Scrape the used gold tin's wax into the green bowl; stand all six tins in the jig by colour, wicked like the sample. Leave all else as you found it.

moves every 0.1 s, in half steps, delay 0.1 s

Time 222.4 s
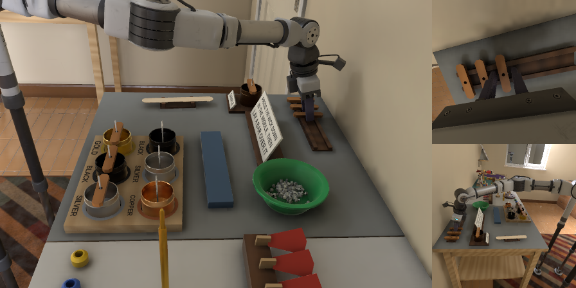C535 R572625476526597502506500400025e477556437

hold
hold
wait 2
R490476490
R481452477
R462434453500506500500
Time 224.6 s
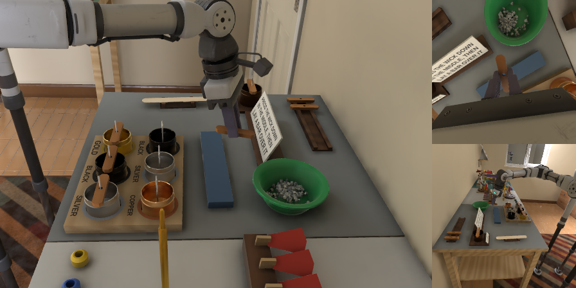C535 R516603415525596493474500403017e423540381

R423500414501514501500e402504477
R423500414500514500500e406502484
R423498414500514500500e406498489
R423500414499512501500e407502494
R429500421500512500500e421500500
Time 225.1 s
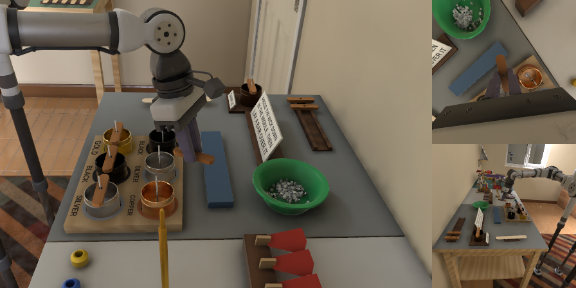C535 R496603393524596490462500407017e398540376

R440500433500510500500e432496503
R455500449500508500500e452498504
R470500465e470500503
R486500483e484504501
R495500494500502500500e499498501
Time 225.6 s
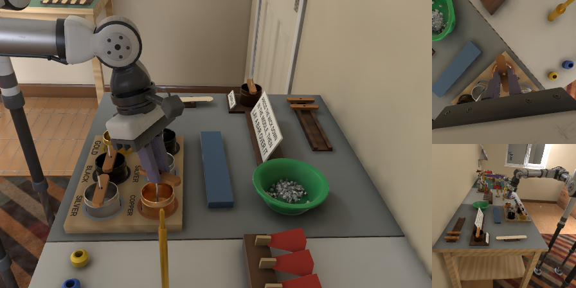C535 R484603379524597489456500410017e382540376

R500500500e500498500
Re503500500
hold
hold
hold
R497502511
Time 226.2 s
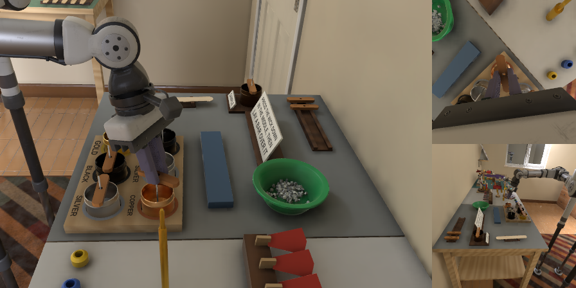C535 R484603379523597489456500410017e381540376

R494504520
R492506524
R494506520
R498510513
R500516506
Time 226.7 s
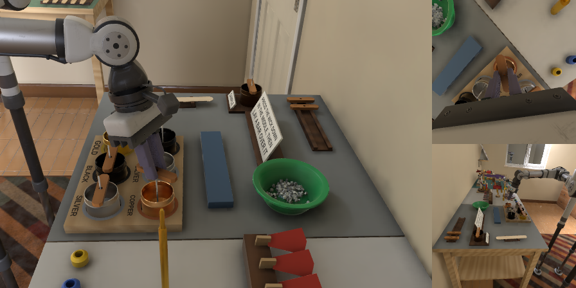C535 R483604383524596488456500410017e380540376

R500524503
R500528500
R500532500
R500536500
R500532500
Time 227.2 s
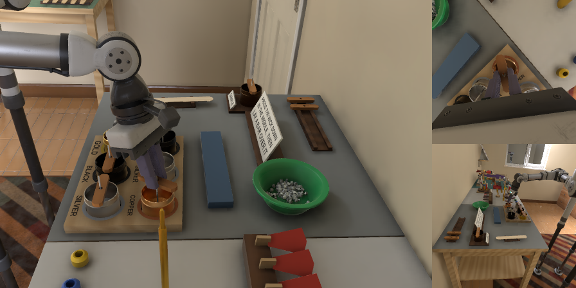C535 R483611384523597489456500410017e381543376

R500524500500500500510
hold
hold
R500502500
hold
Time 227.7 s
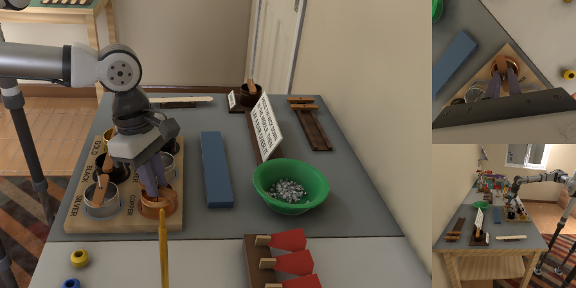C535 R483615384523597489456500410021e381545376

hold
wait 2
R500486500
R500468500
R499448499
R504442504500498500505
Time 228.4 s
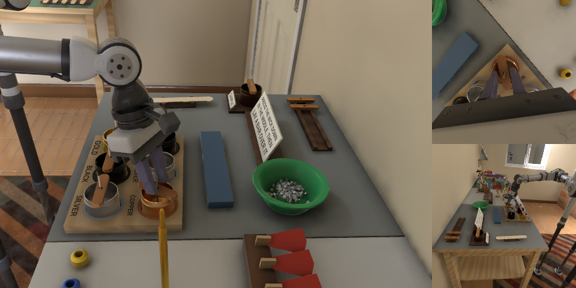C535 R483613384524597488456500410027e381543376

R529450531500496500500e528480498
R553468560500492500500
R571486582501488501500
R573496585499486501500
R575500586500488500500
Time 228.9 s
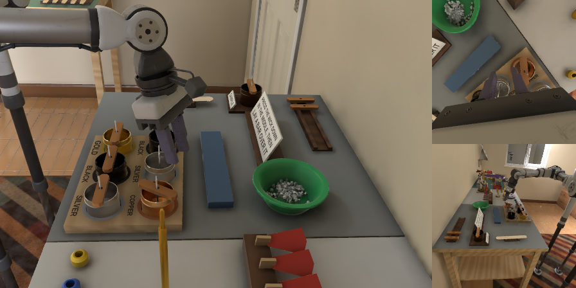C535 R493602396524597490461500408032e391539376

R575502586500488500500
R575504586500488500500
R573504588500486500500
R573504588500486500500
R573502588501488499500
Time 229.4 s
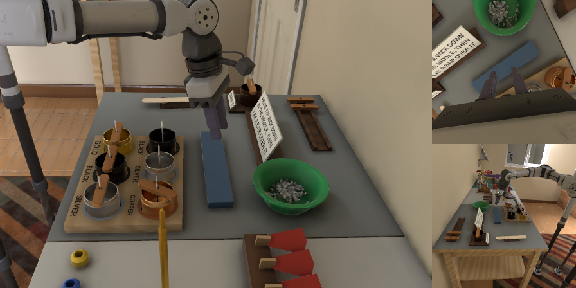C535 R512603418524597493472500404032e416538379

R575502586501488499500
R575504586500488500500e592510546
R575504586499488499500e593516553
R573504588499488499500e584510556
R572504586501486499500e580510560
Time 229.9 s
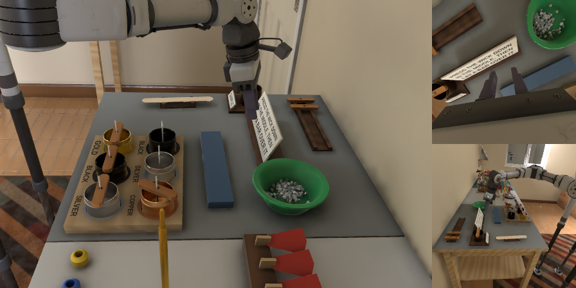C535 R531604440525597495482500402032e441540390

R573508585500486500500
R573514585500488500500
R573520585499488499500
R572526583500488497500
R572532583501488499500
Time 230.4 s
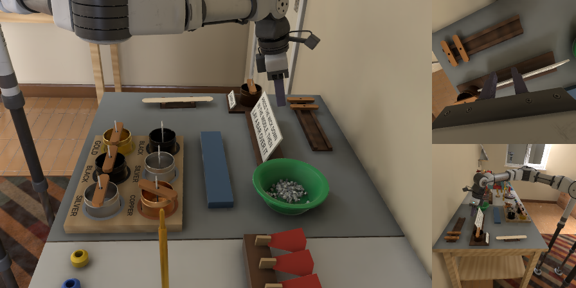C535 R550607462525597498493500400032e461543408

R571536582500488500500
R569538580499488499500
R561534572500490497500
R551530561501492499500
R538522544501494499500
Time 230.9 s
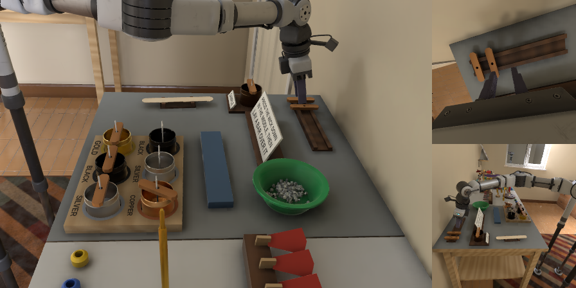C535 R567616481525597501503500400032e475550431

R527516529499494499500
R515508513
hold
hold
hold
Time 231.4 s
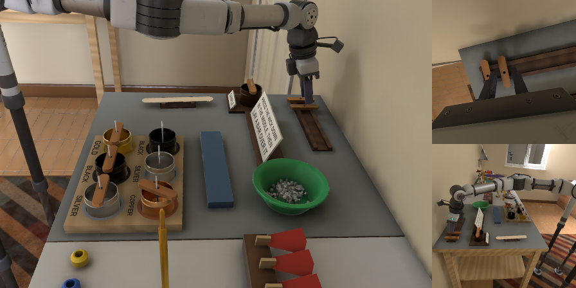C535 R572618487526597501507500400032e479552442

hold
R497516500
R497532500
R496538501
R499528501
R499516501
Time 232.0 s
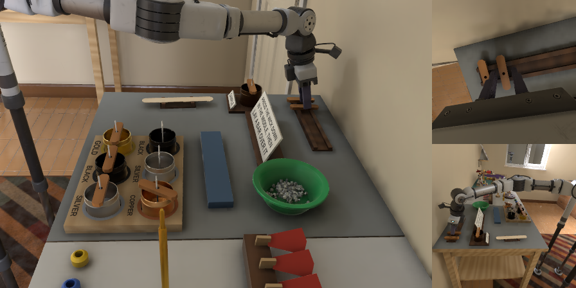C535 R572623487526597501506500400032e478555442

R500506500
hold
R500500500500500500468
hold
hold
hold
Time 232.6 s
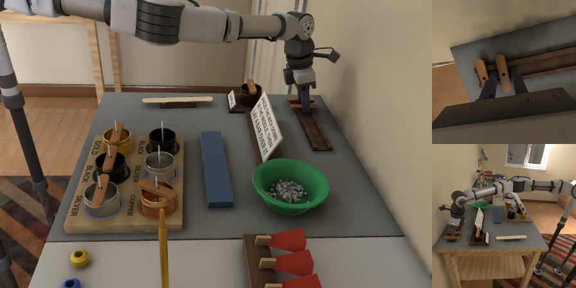C535 R571625487526597501506500400024e478556442

hold
hold
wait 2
R490476490
R477452478500502500500
R458432457500504500500
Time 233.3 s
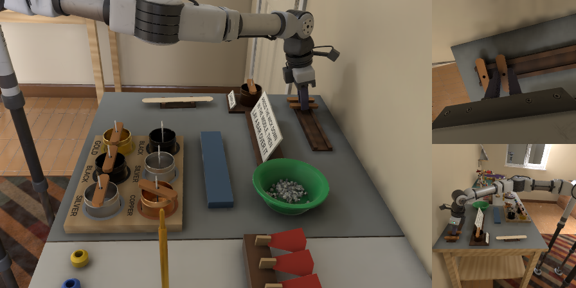C535 R570622486526597501506499400017e478555441

R441432443501506501500
R430438431501506501500
R423446426501508501500e443468397
R419458422501508501500e436474401
R417468419501508501500e431480405
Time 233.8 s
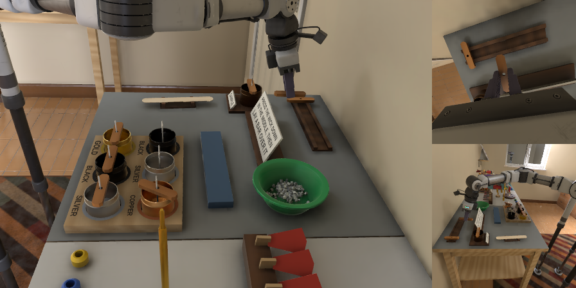C535 R554607471527596500501500400017e469545418

R415480418500506503500e427486412
R414488419500506503500
R411502416500508503500
R414498416500508500500
R414498416500508500500
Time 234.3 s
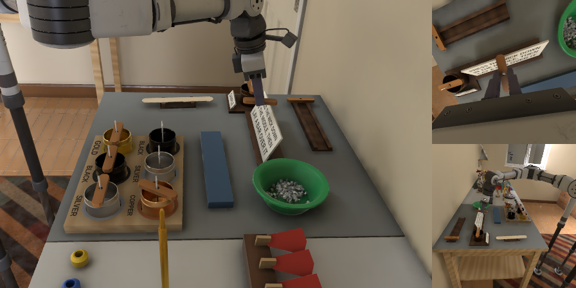C535 R532604450526597499495500400017e449541396

R414498416500508500500
R414500416501508501500
R414500416501508501500
R415500418501506501500
R415500418499506501500
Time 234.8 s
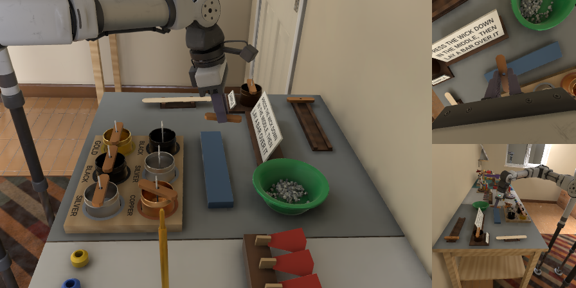C535 R510603429526596497488500401017e423539381

R415500418499508501500e386504475
R415498418500508500500e383504483
R422500425500506500500e390502490
R432500435500506500500e408500498
R451500453
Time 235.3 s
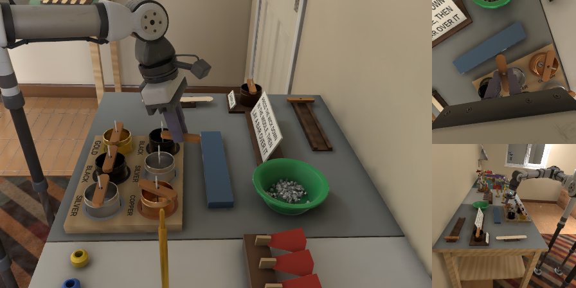C535 R489603409526596495482500402017e394539376

R467500468
R484500482
R495500494499502501500
hold
hold
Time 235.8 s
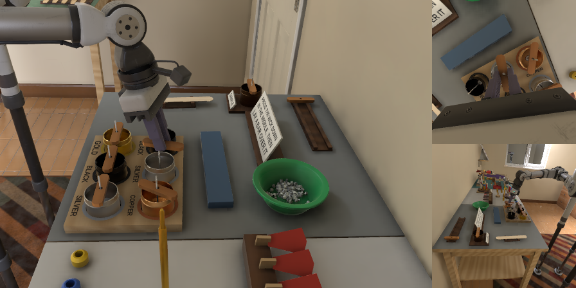C535 R483603403525597495480500402017e384539376

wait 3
R494502508
R490504515
R486506521
R488506517
R492510512
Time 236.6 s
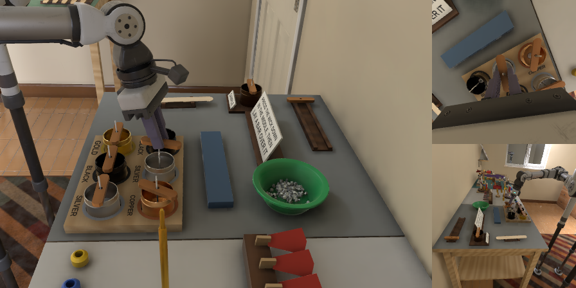C535 R482604405525597494480499402017e383539376

R498516504
R500522500
R500528500
R500534500
R500536500
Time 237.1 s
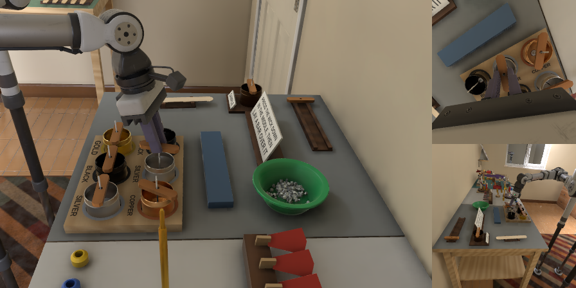C535 R481608407525597494480500402017e383541376

R500532500
R500522500500500500510
R500512500
hold
hold
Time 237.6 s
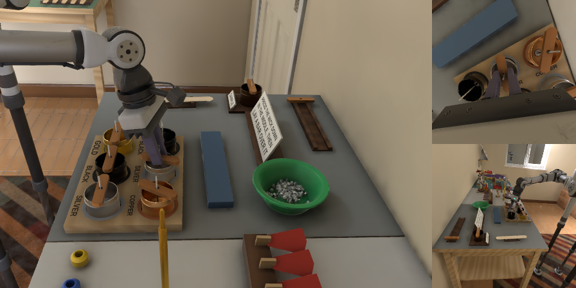C535 R481615407525597494480500402017e384544376

hold
hold
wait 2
R500486500
R499468499
R499448499
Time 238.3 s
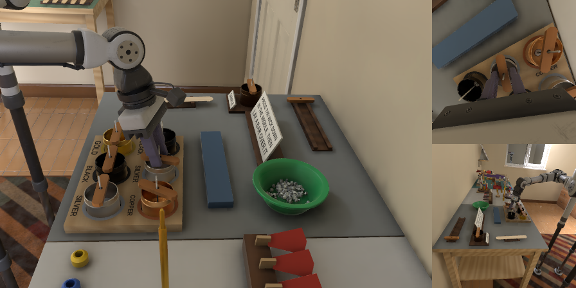C535 R481615407525597494480500402027e384544376

R504440504501498499505
R531450531
R560468559501496501500e582488497
R578488578500494503500e616500501
R582498582500492500500
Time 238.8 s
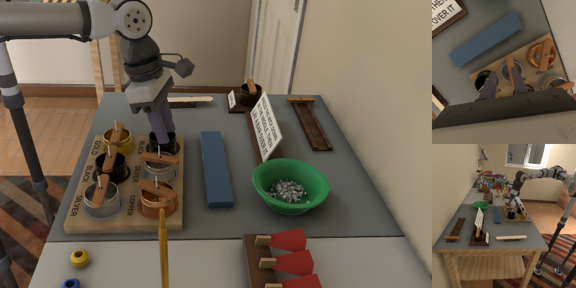C535 R486603412526597495482500402032e391538376

R582502582499492499500
R582504582500492500500
R582504585500494500500
R582504585500494500500
R582502582500494500500
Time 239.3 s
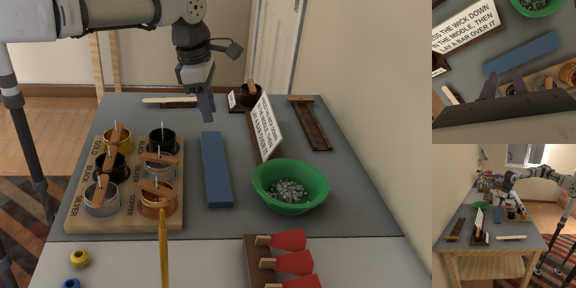C535 R507603433525597497488500401032e421538381

R582502582501492499500
R582504582500492497500
R582504582499492499500
R582506582500494500500
R582508582500494500500
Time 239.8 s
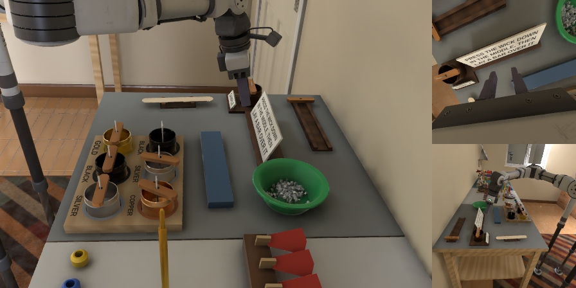C535 R528604454525597498494500400032e447539395

R580512581501494499500
R580516581500492497500
R579524579500492497500
R579532579499494499500
R578538578500494500500
